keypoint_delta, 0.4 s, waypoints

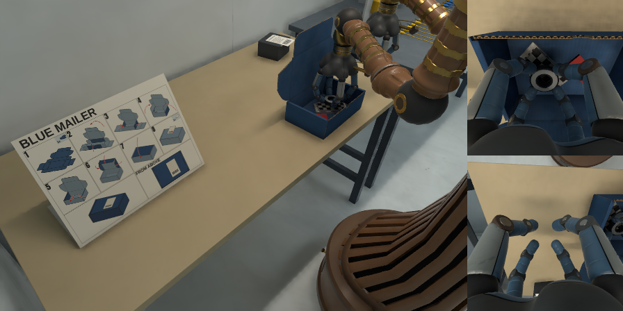R 529 615 1211, 0 100 0, -100 0 -2, 44, tips 0 -31 179, 32 0 179, 0 32 179, -31 0 179. L 357 696 1068, 0 100 0, 2 0 -100, 50, tips 0 34 179, 36 0 178, 0 -36 179, -34 0 178. Base. Camera 748, -1 68 74, 100 1 0

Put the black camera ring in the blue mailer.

R500500500505500500496500500t500500500i500500500m500500500r500500500 L500513499499501516500500486t500485493i478501490m501524489r522500490 B500500500
